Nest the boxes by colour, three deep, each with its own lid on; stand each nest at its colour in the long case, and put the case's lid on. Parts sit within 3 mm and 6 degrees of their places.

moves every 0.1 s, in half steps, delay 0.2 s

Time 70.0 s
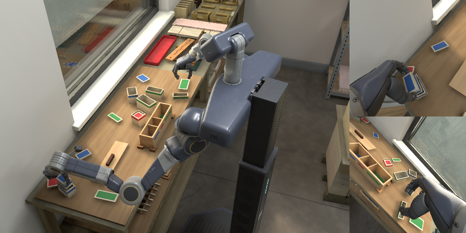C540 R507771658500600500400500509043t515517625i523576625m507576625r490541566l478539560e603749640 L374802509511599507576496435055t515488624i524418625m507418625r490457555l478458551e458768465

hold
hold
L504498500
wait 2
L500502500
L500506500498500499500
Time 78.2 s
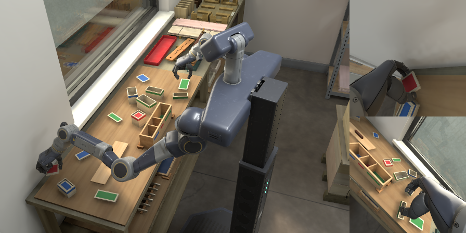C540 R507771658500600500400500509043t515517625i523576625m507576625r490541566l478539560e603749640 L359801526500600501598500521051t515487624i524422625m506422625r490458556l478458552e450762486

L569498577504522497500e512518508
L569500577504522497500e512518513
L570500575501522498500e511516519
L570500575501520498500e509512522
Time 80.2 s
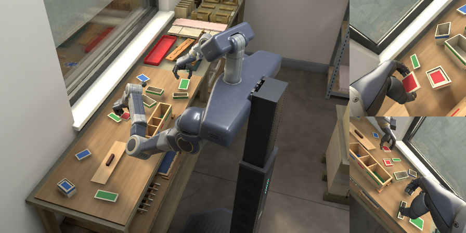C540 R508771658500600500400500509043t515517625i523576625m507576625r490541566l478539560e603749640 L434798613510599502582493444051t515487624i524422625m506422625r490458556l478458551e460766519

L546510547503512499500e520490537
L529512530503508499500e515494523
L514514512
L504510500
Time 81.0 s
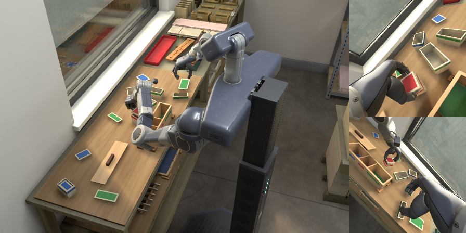C540 R507771658500600500400500509043t515517625i523576625m507576625r490541566l478539560e603749640 L446803627512599501574492434051t515487624i524422625m506422625r490458556l478458551e465763530

hold
hold
L500498496
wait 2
L499498497
hold
L502500496499500502500
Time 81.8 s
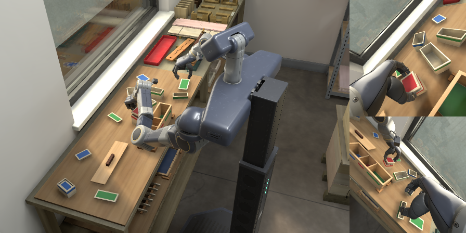C540 R507771658500600500400500509043t515517625i523576625m507576625r490541566l478539560e603749640 L446803627512599501574492434051t515487624i524422625m506422625r490458556l478458551e465763530

L502504496499502506500
L502508496498502508500
L502508496
L499506497
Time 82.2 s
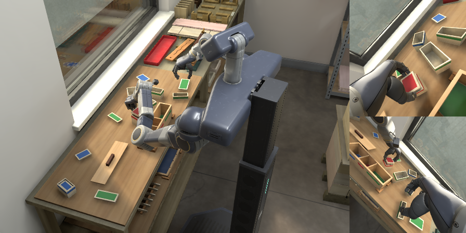C540 R507771658500600500400500509043t515517625i523576625m507576625r490541566l478539560e603749640 L446803627509600500574494433051t515487624i524422625m506422625r490458556l478458551e465763530

L495504497
L496504496501500503500
L500506496499500511500
L504510497499500515500
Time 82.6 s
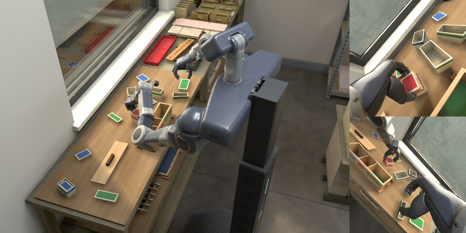C540 R507771658500600500400500509043t515517625i523576625m507576625r490541566l478539560e603749640 L445805627507600500574494433051t515487624i524422625m506422625r490458556l478458551e465763530

L508518497498500513500
L506518496498500508500
hold
hold
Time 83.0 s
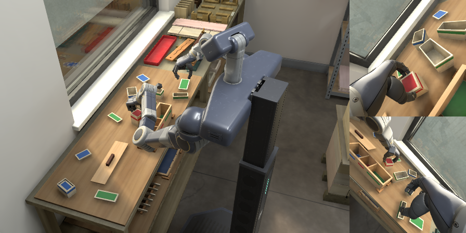C540 R508771658500600500400500509043t515517625i523576625m507576625r490541566l478539560e603749640 L446807627498600499574501433051t515487624i524422625m506422625r490458556l478458551e466764530

L502482496500500500500
L503450495
L504420493500498500500
L512406486500496500500e481466511
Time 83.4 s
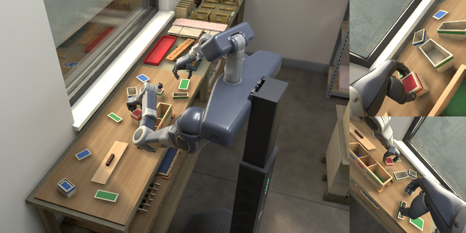C540 R507771658500600500400500509043t515517625i523576625m507576625r490541566l478539560e603749641 L446804626497600499574502433051t515487624i524422625m506422625r490458556l478458551e466764530

L526402475501490498500e483468507
L537412462501484494500e490478506
L550440449502476492500e499496502
L562468439503468490500
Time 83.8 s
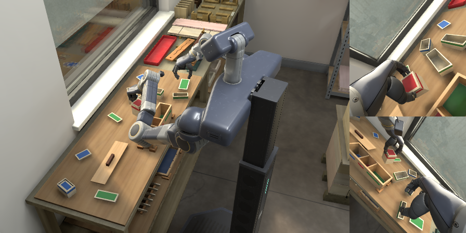C540 R508771658500600500400500509043t515517625i523576625m507576625r490541566l478539560e603749640 L450784623498600500578501437051t515487624i524422625m506422625r490458556l478458551e463759531

L565490438503466490500
L560504443503470490500
L547514456502478492500
L531520469501484494500
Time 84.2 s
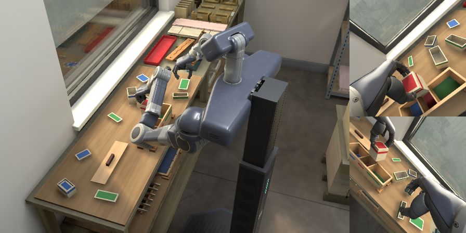C540 R508771658500600500400500509043t515517625i523576625m507576625r490541566l478539560e603749640 L463778611505600503590497457051t515487624i524422625m506422625r490458556l478458551e464761530

L515520483
L505514494
hold
L501502498
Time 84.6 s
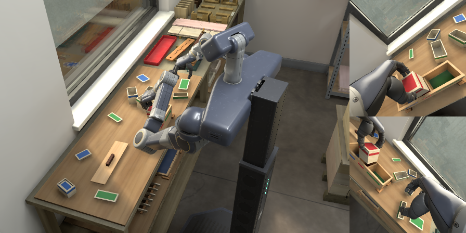C540 R507771658500600500400500509043t515517625i523576625m507576625r490541566l478539560e603749640 L468782605508600504594494465051t515487624i524422625m506422625r490458556l478458551e467767528

hold
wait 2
L502500496497500501500
L504504497496500503500
L503506499496500503500
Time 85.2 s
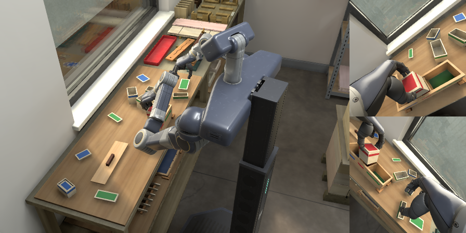C540 R507771658500600500400500509043t515517625i523576625m507576625r490541566l478539560e603749640 L468783606508600504594494465051t515487624i524422625m506422625r490458556l478458551e467767528

L501506498
L499504497
L497502496
L499504497501500503500
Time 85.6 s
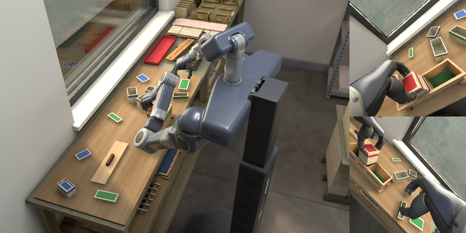C540 R508771658500600500400500509043t515517625i523576625m507576625r490541566l478539560e603749640 L469784606507600501594494466051t515487624i524422625m506422625r490458556l478458551e468767529

L504506497502500505500
L507508495503500508500e497502496
L507508495503500508500
L504504493504500506500
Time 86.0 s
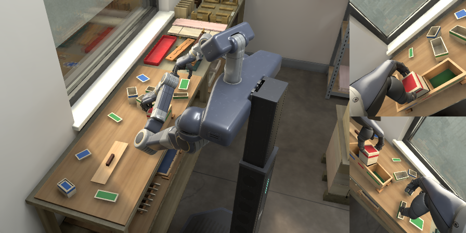C540 R507771658500600500400500509043t515517625i523576625m507576625r490541566l478539560e603749640 L469786606505600502594496466051t515487624i524422625m506422625r490458556l478458551e468768528

L503500490
L501500494
L501502498497500501500
L504506502495500502500
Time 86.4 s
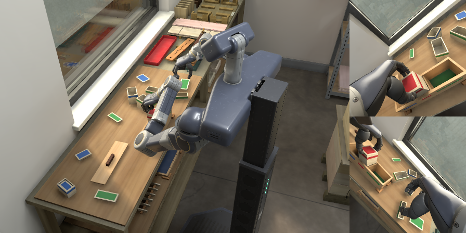C540 R507771658500600500400500509043t515517625i523576625m507576625r490541566l478539560e603749641 L469787605500600504594501465051t515487624i524422625m506422625r490458556l478458551e467769527

L504506504492500503500
L504504504494500504500
L502502501496500503500t502477496i499511499m500513496r500499500l500500499
hold
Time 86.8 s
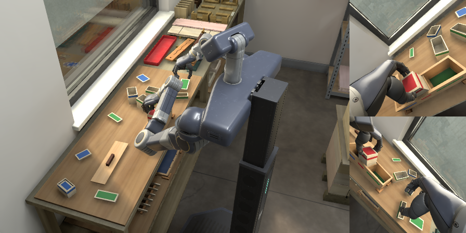C540 R507771658500600500400500509043t515517625i523576625m507576625r490541566l478539560e603749641 L470788605499600500594501466051t515487624i524422625m506422625r490458556l478458551e468768529

hold
L503512499500500500500
L502530501497500501500
L503542499
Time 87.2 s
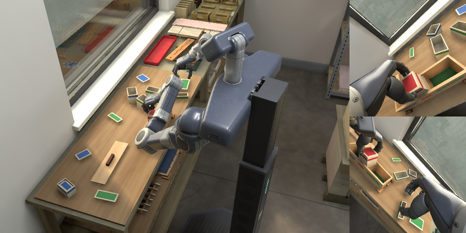C540 R507771658500600500400500509043t515517625i523576625m507576625r490541566l478539560e603749641 L470789606498600498594501466051t515487624i524422625m506422625r490457556l478458551e468767530

L501542498
L500532496
L500518496
L501508498
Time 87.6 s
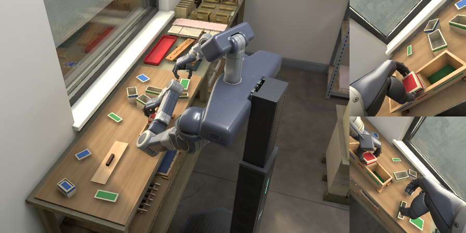C540 R508771658500600500400500509043t515517625i523576625m507576625r490541566l478539560e603749641 L470797606498600497594501465051t516487624i523422625m506422625r490457556l478458551e470770528

L501502498
hold
hold
Lt500488499i500505500m500506499
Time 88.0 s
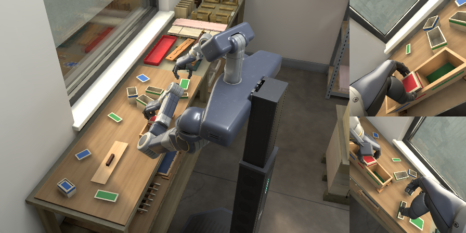C540 R507771658500600500400500509043t515517625i523576625m507576625r490541566l478539560e603749641 L470800606497600497594501466051t516488624i524422625m506422625r490457556l478458551e471772527

L501496498t499500500i500501500m500501500
Lt500501500i500499500m500499500
Lt500502500i500497500m500497500
Lt500503500i500496500m500496500
Lt500504500i500494500m500494500r500501502l500501501
Lt500502500i500496500r500500504l501503503
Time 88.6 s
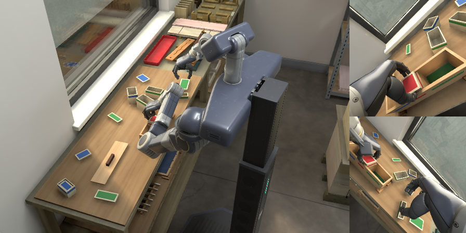C540 R507771658500600500400500509043t515517625i523576625m507576625r490541566l478539560e603749641 L470800606498600497594501466056t515490624i524419626m506420625r490457556l478458551e471771527

Lr500501504l500501504
Lr500502506l501501503
Lr500502505l501500506
Lr500501504
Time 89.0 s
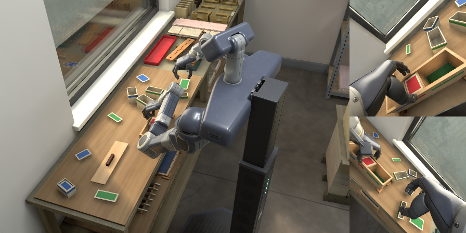C540 R507771658500600500400500509043t515517625i523576625m507576625r490541566l478539560e603749641 L470800606497600497594501466063t515493624i524415626m506414625r490458560l478460554e471771527

hold
Lt500499500r500500502l500500501
L495490493t500503500i500496500m500496500
L484472487500502500500
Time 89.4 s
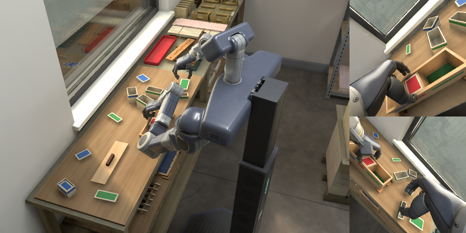C540 R507771658500600500400500509043t515517625i523576625m507576625r490541566l478539560e603749641 L470800606497600497594501466063t515493624i524415626m506414625r490460565l479461559e471771527

L463462479501506498500e473488482
L437466469501510498500e462490463
L420474460500514500500e460498446
L411482455500516500500e464502437
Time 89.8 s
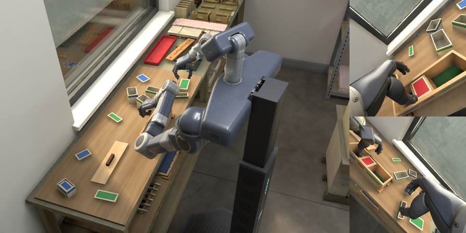C540 R508771658500600500400500509043t515517625i523576625m507576625r490541566l478539560e603749641 L464794603498600497593501462069t515495624i524411626m506411625r490460566l479461559e468770525

L407488453501518498500e470504431
L407492453503518499500e474504431
L407496453503518499500e479502436
L406498455500520500500e483498440
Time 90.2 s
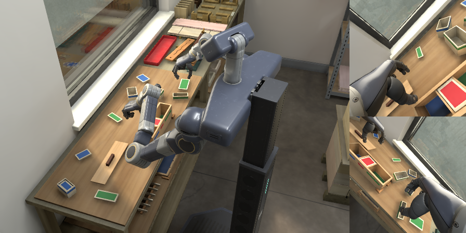C540 R507771658500600500400500509043t515517625i523576625m507576625r490541566l478539560e603749641 L444790594499600498587500451070t515495624i524411626m506411625r490460566l479461559e460770512

L404498454500518500500e487494446
L405498452503518499500e487492451
L407500453503518499500
L407504453500518500500
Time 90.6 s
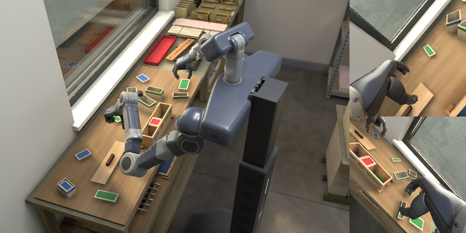C540 R507771658500600500400500509043t515517625i523576625m507576625r490541566l478539560e603749640 L420790583499600499578500437070t515495624i524411626m506411625r490460566l479461559e455769495

L407510453500518500500
L407516453502516501500
L411530455502514501500
L418544459500514500500
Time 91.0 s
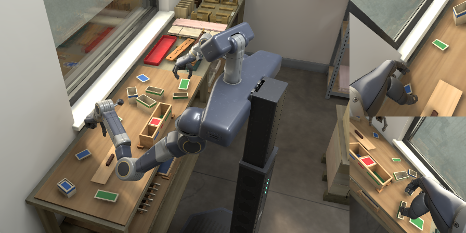C540 R507771658500600500400500509043t515517625i523576625m507576625r490541566l478539560e603749640 L399793573500600499569500428070t515495624i524411626m506411625r490460566l479461559e453767489

L432558466500510500500
L450568475502506501500
L471566483502504501500
L488554492e504506506
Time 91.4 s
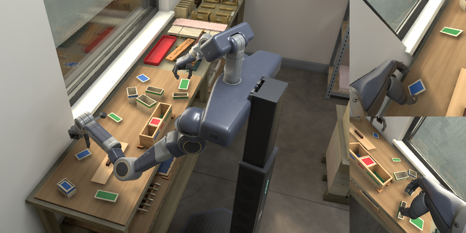C540 R507771658500600500400500509043t515517625i523576625m507576625r490541566l478539560e603749640 L383805566500600500563500422070t515495624i524411626m506410625r490460566l479461559e452766489

L497538496e502504505
L501520498e500502504
L503508499
L501504498
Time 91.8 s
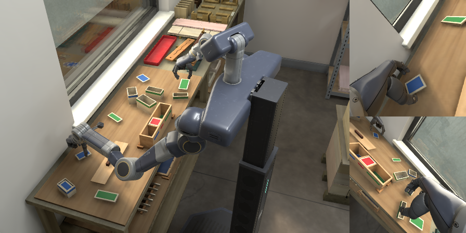C540 R507771658500600500400500509043t515517625i523576625m507576625r490541566l478539560e603749640 L381814565500600500562500422070t515495624i524411626m506410625r490460566l479461559e453767490

hold
hold
hold
L502516496t500491500i500507500m500508500
L502532496t500488500i500511500m500512500
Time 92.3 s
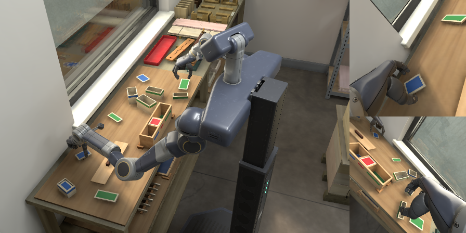C540 R507771658500600500400500509043t515517625i523576625m507576625r490541566l478539560e603749640 L381815565500600500562500422070t515495624i524411626m506410625r490460566l479461559e453767490

L503530499t500488500i500511500m500512500
L501518498t500490500i500511500m500511500
L502508496t500498500i500502500m500502500
Lt500491498i499504499m500504498r500500498l500500499
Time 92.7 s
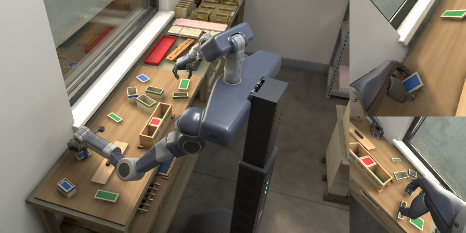C540 R507771658500600500400500509043t515517625i523576625m507576625r490541566l478539560e603749640 L381820565500600500562500422049t515485624i524421626m506421626r490460566l479461559e454768491

Lt501483496i499507498m500507497r500500497l501500497
L501500498t502480496i499509498m499510497
Lt502479496i499511499m499511498r500500497l501499497
Lr500500497
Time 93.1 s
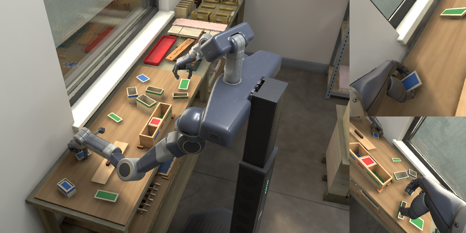C540 R507771658500600500400500509043t515517625i523576625m507576625r490541566l478539560e603749640 L381821565500600500562500422042t515481624i523424625m507424625r490460564l479461558e454769491

Li499511498l500500498
Lm500511497r500500497l500500498
hold
Lt501479495r500499497l500499498
